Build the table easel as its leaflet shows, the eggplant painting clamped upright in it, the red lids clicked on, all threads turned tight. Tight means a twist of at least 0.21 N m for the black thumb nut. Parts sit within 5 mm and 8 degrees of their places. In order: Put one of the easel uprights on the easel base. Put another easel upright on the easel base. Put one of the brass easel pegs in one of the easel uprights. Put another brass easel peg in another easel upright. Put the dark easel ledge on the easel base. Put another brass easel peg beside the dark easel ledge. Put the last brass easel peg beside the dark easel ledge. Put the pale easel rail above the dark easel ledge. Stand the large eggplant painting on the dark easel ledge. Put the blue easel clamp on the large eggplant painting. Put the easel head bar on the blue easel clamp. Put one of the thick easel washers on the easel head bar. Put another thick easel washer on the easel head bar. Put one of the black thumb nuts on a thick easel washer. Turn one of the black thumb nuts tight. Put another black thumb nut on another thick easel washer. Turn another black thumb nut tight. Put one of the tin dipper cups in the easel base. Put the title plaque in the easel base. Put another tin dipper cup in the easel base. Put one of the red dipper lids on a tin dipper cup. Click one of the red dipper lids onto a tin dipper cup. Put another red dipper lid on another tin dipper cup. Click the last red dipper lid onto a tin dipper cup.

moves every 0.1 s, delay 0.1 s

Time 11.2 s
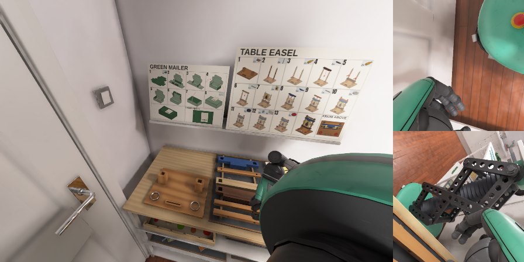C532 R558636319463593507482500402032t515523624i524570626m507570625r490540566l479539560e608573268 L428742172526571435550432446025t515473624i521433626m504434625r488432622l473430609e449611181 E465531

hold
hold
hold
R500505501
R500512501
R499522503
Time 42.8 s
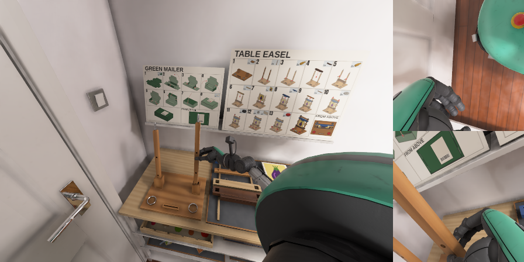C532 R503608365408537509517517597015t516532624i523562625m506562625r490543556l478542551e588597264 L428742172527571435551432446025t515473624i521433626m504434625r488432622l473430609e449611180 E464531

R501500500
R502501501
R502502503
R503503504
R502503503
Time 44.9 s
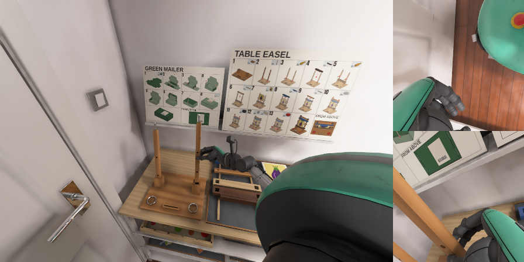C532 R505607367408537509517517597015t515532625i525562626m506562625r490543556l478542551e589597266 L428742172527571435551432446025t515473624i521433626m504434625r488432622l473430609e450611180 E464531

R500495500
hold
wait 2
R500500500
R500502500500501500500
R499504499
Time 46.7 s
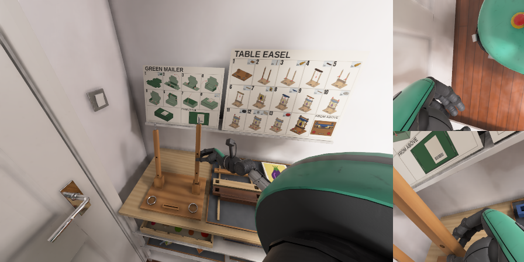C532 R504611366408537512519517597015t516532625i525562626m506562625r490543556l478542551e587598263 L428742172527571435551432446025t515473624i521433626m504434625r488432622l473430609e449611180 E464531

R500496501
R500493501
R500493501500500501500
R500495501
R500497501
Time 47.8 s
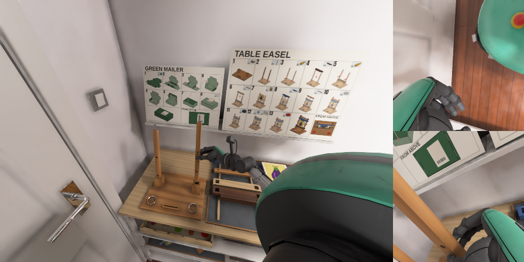C532 R504608366408537511519517597015t516532625i525562626m506562625r490543556l478542551e587598263 L428742172527571435551432446025t515473624i521433626m504434625r488432622l473430609e449611180 E464531

R501504497
R501505497
R500506498i498491497
R500505499
R500503500
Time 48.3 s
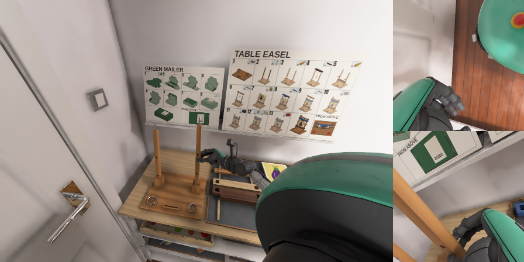C532 R505611365408537512519517597015t515532625i524562626m506562625r490543556l478542551e587598262 L428742172527571435551432446025t515473624i521433626m504434625r488432622l473430609e449611180 E464531

hold
R500500500
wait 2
R500503499
R500506499500499500500
R500512498500499501500
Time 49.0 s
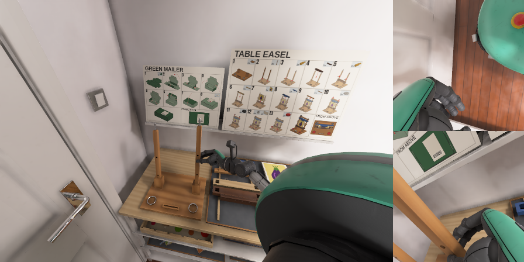C532 R505613364408537511519518597015t515532625i524562626m506562625r490543556l478542551e587598262 L428742172527571435551432446025t515473624i521433626m504434625r488432622l473430609e450611180 E464531

R500517497
R500519496
R500518496
R499513497
R500507499
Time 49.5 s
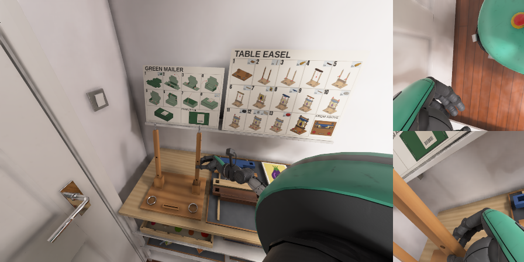C532 R505622363407536511518518597015t515532625i524561626m506562625r490543556l478542551e588598261 L428742172527571435551432446025t515473624i521433626m504434625r488432622l473430609e449611180 E464531

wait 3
Rt501507498i499496499m500497499
Rt499500500i500499500m500499500
Rt500499500i500501500m500501500
Rt500499500i500502500m500502500
Rt500499500i500503500m500503500
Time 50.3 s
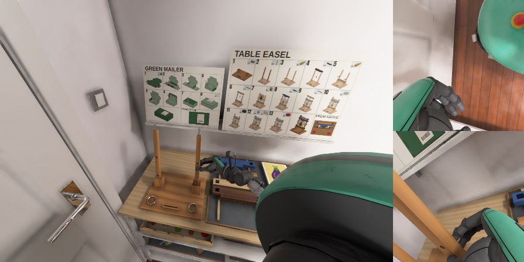C532 R505623363407536511518518597019t515530625i524563626m506563626r490543556l478542551e588598261 L428742172527571435551432446025t515473624i521433626m504434625r488432622l473430609e449611180 E464531

Rt500498500i500503500m500503500
Rt500492500i500507500m500507500r500499502l500499503
R500500500r500498506
Rt500495499r500499505l501498506
Rl501499504
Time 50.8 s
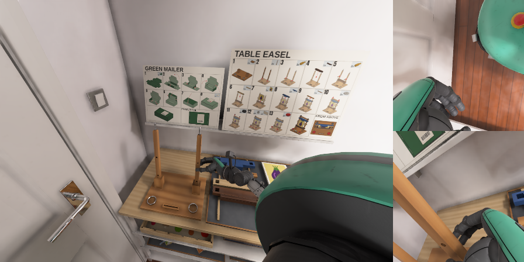C532 R505623363407536511518518597033t515523625i524570626m506571626r490541560l478541553e588598261 L428742172527571435551432446025t515473624i521433626m504434625r488432622l473430609e449611180 E464531

Rr500500502l500500503
Rr500500502l500500502
Rr500500502
Rr500500502
Rr500500502l501500501
hold
Rr500499501
R501499500t500504500i499496499m500496499r500499501l500500501
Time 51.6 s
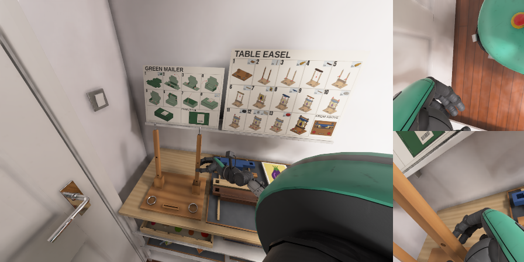C532 R505623363407536511518518597034t515522624i524571626m506571626r490541565l479540559e588598261 L428742172527571435551432446025t515473624i521433626m504434625r488432622l473430609e449611180 E464531

R503499499
R507497499
R512495499
R518494498500500499500t500505499i500497499m500497499r500500498l501500498
R525496497500501497500t500499500i500501500m500501500r501500500l501500500
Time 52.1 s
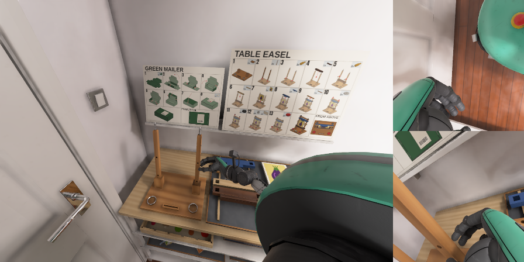C532 R510621362408537511518517597025t515527624i523567625m506567625r490540566l479539559e592594260 L428742172527571435551432446025t515473624i521433626m504434625r488432622l473430609e450611180 E464531

R533499496500503494500t500504500i500499500m500498500r500500499l500500499
R539504496500506489500t500499501i500501501m500501501r500500501l500500501
R543509496500508484500t500502500i500499500m500499500
R547513496499509480500t500498500i500500501m500501500
R550516496497511477500
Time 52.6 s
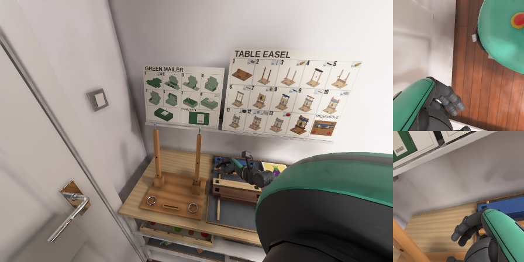C532 R532625360421557520533512594023t515528624i523566625m506566625r490540566l479539559e595590249 L428742172527571435551432446025t515473624i521433626m504434625r488432622l473430609e449611180 E464531

R551516496495512476500e495501484
R552515496493511475500e499499492
R553514496491511475500i500500499e501498498
R554513496490511476500
R554511496489510477500
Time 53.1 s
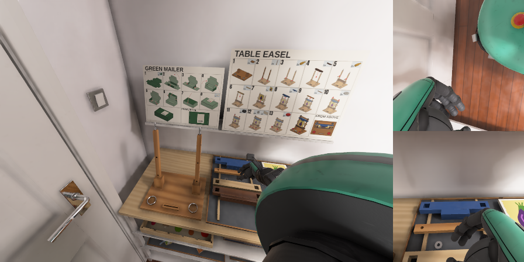C532 R562634358458588522554504584025t515527624i523566625m506567625r490540566l479539560e595589245 L428742172527571435551432446025t515473624i521433626m504434625r488432622l473430609e449611180 E464531

R554511495488509479500
R554511494488509481500
R551511494489508483500e511491511
R546513494490507486500e510491511
R538513495492505490500
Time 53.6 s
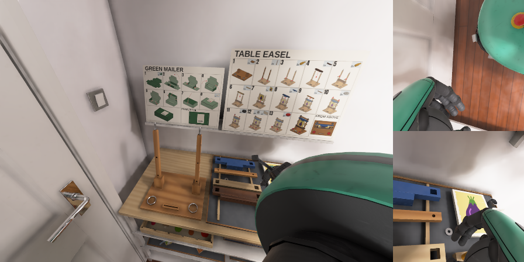C532 R591641354491599506567501574025t515527624i523567625m506567625r490540566l479539560e600585249 L428742172527571435551432446025t515473624i521433626m504434625r488432622l473430609e450611180 E464531

R528511497494504492500
R518509498496503495500
R509507499498501498500
R503504499499500499500
R500502500
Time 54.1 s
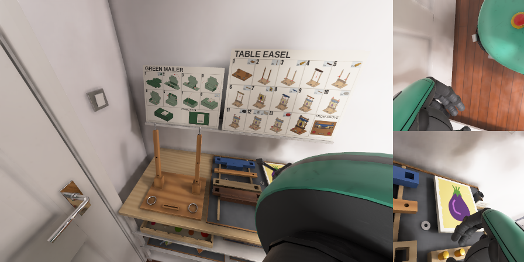C532 R600646352499600500570501571025t515527624i523567625m506567625r490540566l479539560e600585251 L428742172527571435551432446025t515473624i521433626m504434625r488432622l473430609e449611180 E464531

hold
hold
hold
R499506499
R499512498
R499517498
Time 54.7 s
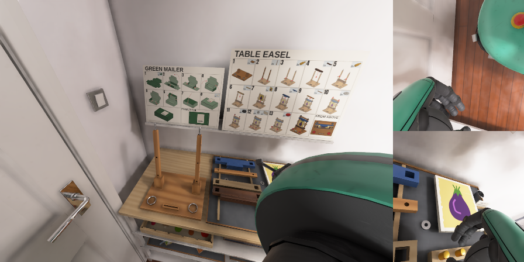C532 R600648352500600500570501571025t515527624i523567625m506567625r490540566l479539560e600586252 L428742172527571435551432446025t515473624i521433626m504434625r488432622l473430609e449611180 E464531

R499519499
R500515499500499499500
R500508500
R500503500
hold
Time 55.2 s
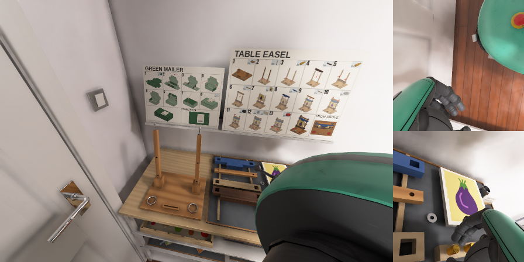C532 R600655352500600500570500572025t515527624i523567625m506567625r490540566l479539560e598588252 L428742172527571435551432446025t515473624i521433626m504434625r488432622l473430609e449611180 E464531

hold
Rt500504500i500496500m500496500
hold
Rm500496500
Rt500503500i500496500m500496500
Rt500503500m500496500
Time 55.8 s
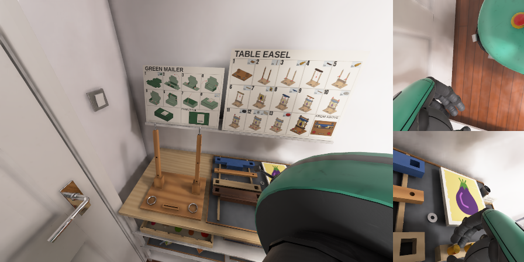C532 R600655352500600500570500572018t516530624i523563625m506563625r490540566l479539560e598588252 L428742172527571435551432446025t515473624i521433626m504434625r488432622l473430609e449611180 E464531

Ri500496500m500496500
Rt499503500i500496500m500496500
Rt499503500i500496500m500496500
Rt500503500i500496500m500495500
Rt500499500i501500500m500499500
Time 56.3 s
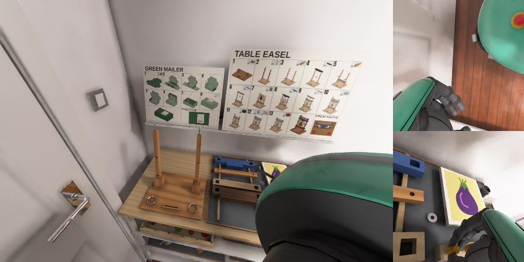C532 R600655352500600500570500572009t515534624i524557625m506557625r490540566l479539560e598587252 L428742172527571435551432446025t515473624i521433626m504434625r488432622l473430609e449611180 E464531

Rt501506498i499498499m500498498r500500499l500500499
Rt501513496i499495498m500495497r500500497l500500497
Rt502517494i498493497m499493496
Rt501515495r500500497l501500497
Ri498492497m499492497r500500497l501501498
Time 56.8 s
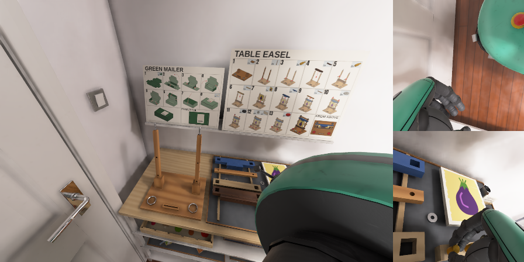C532 R600655352500600500570500572006t516536623i524557625m506556625r490540563l479539557e598588252 L428742172527571435551432446025t515473624i521433626m504434625r488432622l473430609e449611180 E464531

Rt501511497i499492498m500494498l501501498
Rt500509497i499494498m500496498r500500497l500500498
Rl500500498
Rr500501497l500500498
R500498500l500501498e502497500
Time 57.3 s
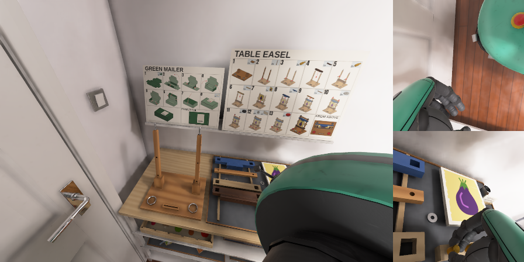C532 R600655352500600500570500572006t515536624i524556625m506556625r490540559l479540553e598588252 L428742172527571435551432446025t515473624i521433626m504434625r488432622l473430609e449611180 E464531

R500496500e503497500
R498491500501500499500r500501498l500501499e503497498
R494486500502498498500
R486480499503494496500
R475476498504490492500r499501499l500500499
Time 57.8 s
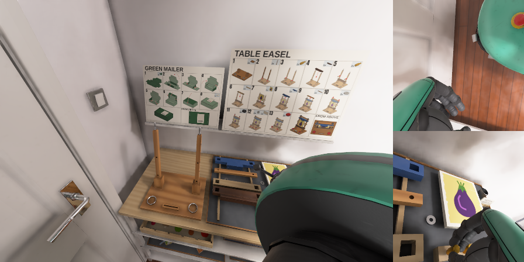C532 R598650352503600502568497573006t515536624i524557625m505557625r490542556l478541552e599585250 L428742172527571435551432446025t515473624i521433626m504434625r488432622l473430609e450611180 E464531

R464474497506486488500t501511497i499494498m500495498
R453476495508482485500t501510497r499501500e503494494
R445480494508479483500t501512496i498493497m500494498r500501500e502496498
R442485493508479482500t501514495i498492497m500493497e500501504
R440489492509479482500e498505509
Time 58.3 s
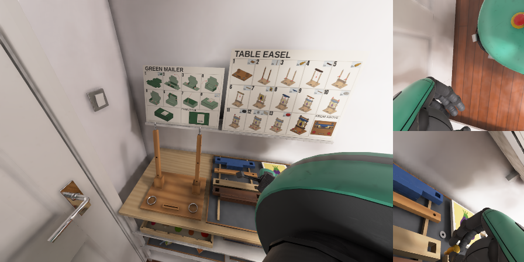C532 R576638350526595519538472588005t515536624i523556625m505556625r490543556l478541551e600584249 L428742172527571435551433446025t515473624i521433626m504434625r488432622l473430609e449611181 E464531

R439492491509480483500e496508514
R438495490508481484500i498491497e493512518
R439497490507481483500
R440500491507481483500
R440502492507482484500
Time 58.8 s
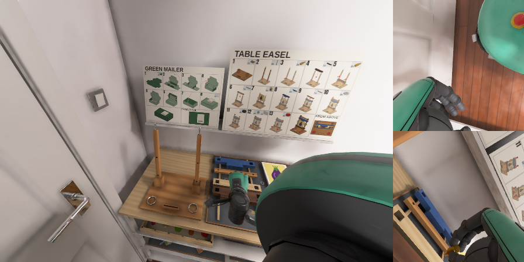C532 R543634346543578545492453588005t515536624i523556625m506556625r490543556l478541551e595592258 L428742172527571435551432446025t515473624i521433626m504434625r488432622l473430609e449611180 E464531

R440503492507483485500
R439504493506483485500
R439506494506483484500e471520517
R440507496506483484500e469518518
R441507497506484485500e468516515
